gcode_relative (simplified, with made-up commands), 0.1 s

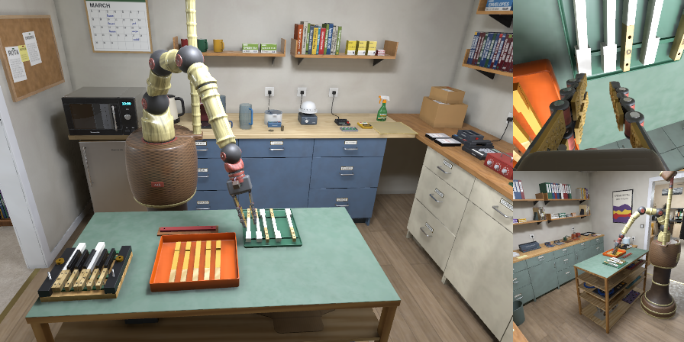R 587 431 104, 32 25 -92, 3 96 27, 30. Base. Camera 1715 334 853, -90 10 -42, 10 99 2

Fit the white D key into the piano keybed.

G91 G1 X-1.1 Y-0.5 Z-3.9 A-3.7 B4.9 C-0.2 S29.7
